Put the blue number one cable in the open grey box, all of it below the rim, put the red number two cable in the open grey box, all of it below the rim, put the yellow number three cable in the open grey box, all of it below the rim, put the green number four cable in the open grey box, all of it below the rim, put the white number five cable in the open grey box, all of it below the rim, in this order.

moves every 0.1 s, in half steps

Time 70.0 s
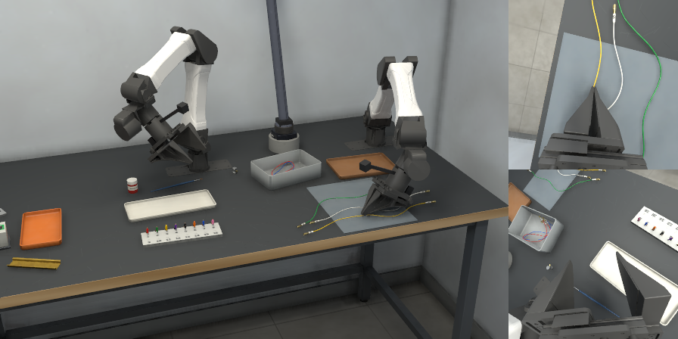C526 R456685659563574475452512413075 L566717633454586479468506594001

hold
hold
hold
L506526496
L504506495
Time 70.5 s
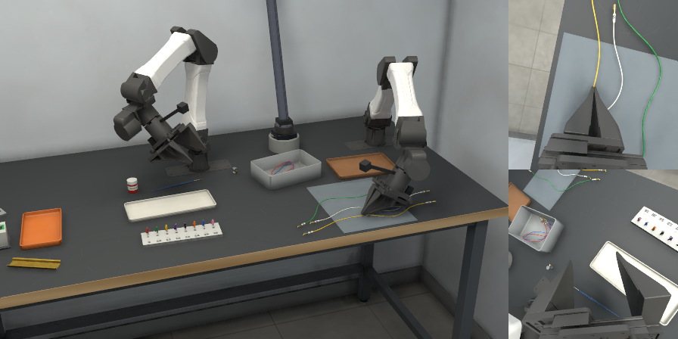C526 R456685659563574475452512413075 L566717633454586479468506594001

L503468495
L498426495498498490500
L499378497483498476500
L496336500463500462500
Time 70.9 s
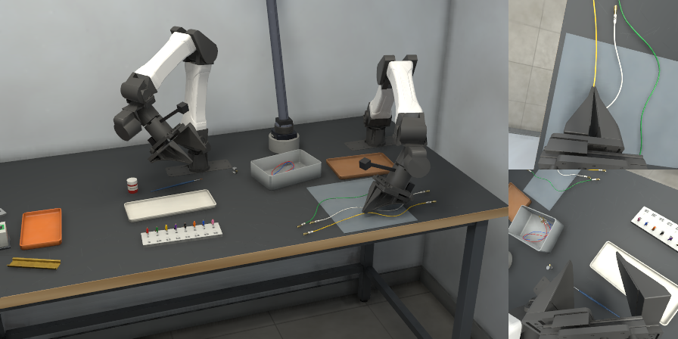C526 R456684659563574475452512413075 L567713632457588479467507594001

L495306506448500452500
L495294506435500446500
L502320510438500450500
L513362506447498454500
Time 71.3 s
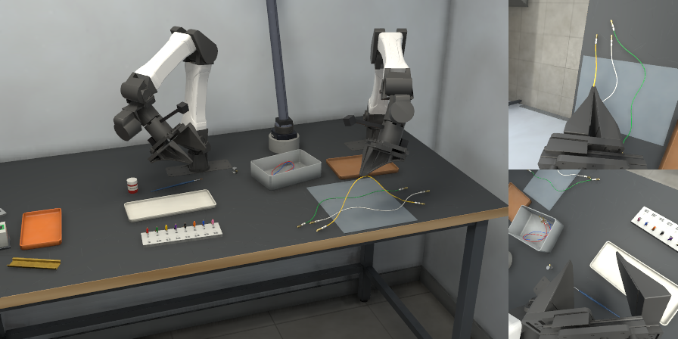C526 R456684659563574475452512413075 L564684634472585455473538589001

L519398503459502460500
L521416499468508466500
L516414499469514472500
L511396501468520473500
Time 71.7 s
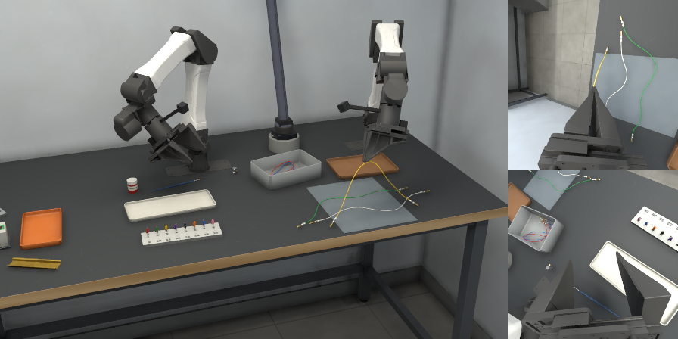C526 R456684659563574475452512413075 L566676634483582446480551584001

L504368502463526475500
L497344510460534474500
L482328538457546465500
L465328572458560455500
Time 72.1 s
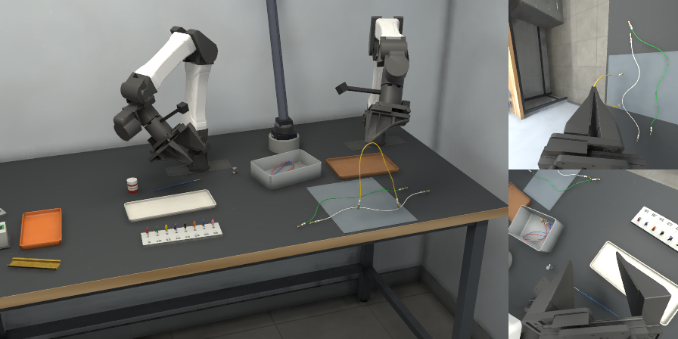C526 R456684659563574475452512413075 L566660633483574435495565576001

L439358615464574447500
L418398654473586442500
L407442682482594440500
L404480696491598440500
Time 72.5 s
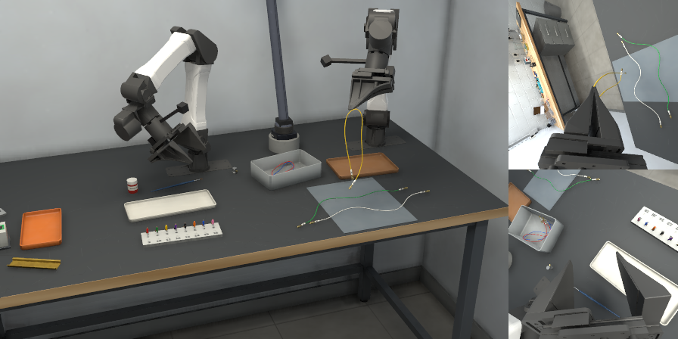C526 R456684659563574475452512413075 L554644649475568431532573560001

L405508699494600439500
L409528700497602438500
L412538698499604439500
L418538689495604442500
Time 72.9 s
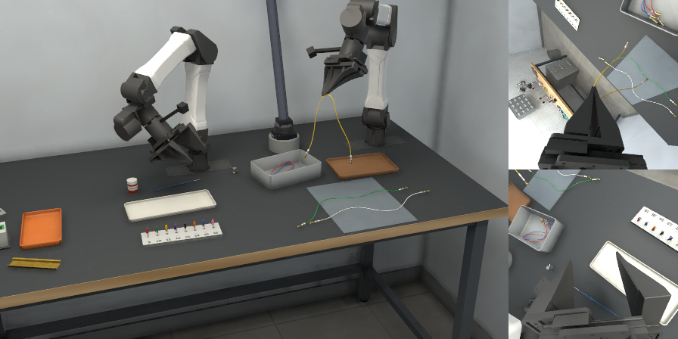C526 R456684659563574475452512413075 L539644673463573442569563535001

L430530675492600447500
L443526657490594453500
L456520635489582459500
L469514614490572466500
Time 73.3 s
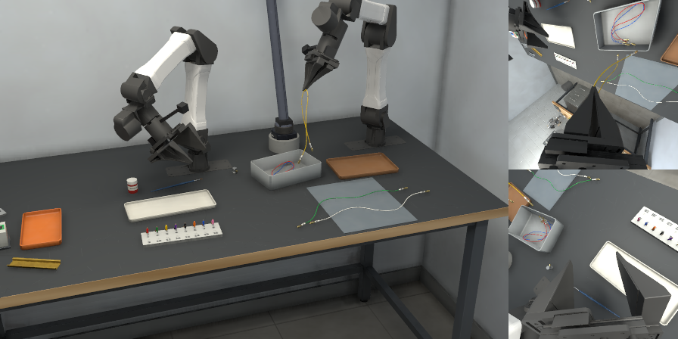C526 R456684659563574475452512413075 L528648693456579457587549501001

L478506590489558472500
L487500567490544480500
L495494542491530487500
L500494522
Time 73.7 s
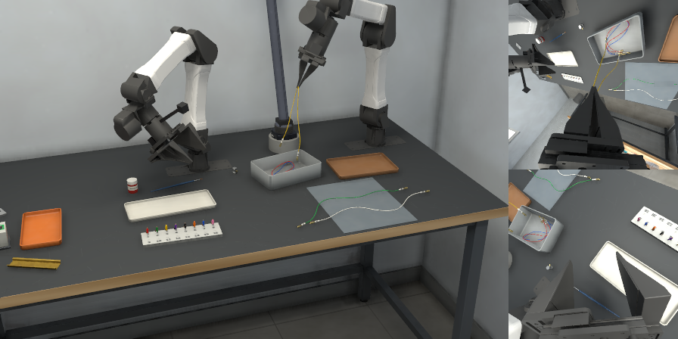C526 R456684659563574475452512413075 L525649702455582464589541482001

hold
hold
hold
hold
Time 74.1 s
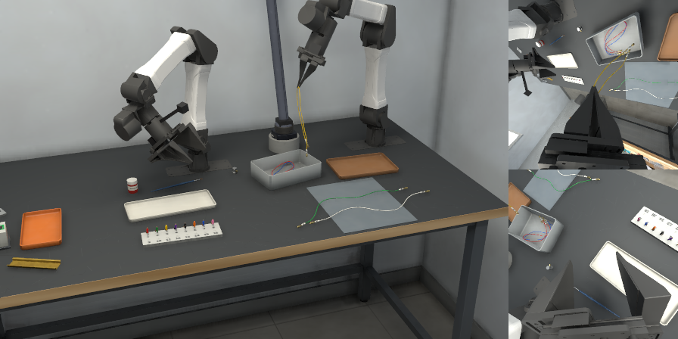C526 R456684659563574475452512413075 L525650703455582464589540480001

hold
hold
hold
hold
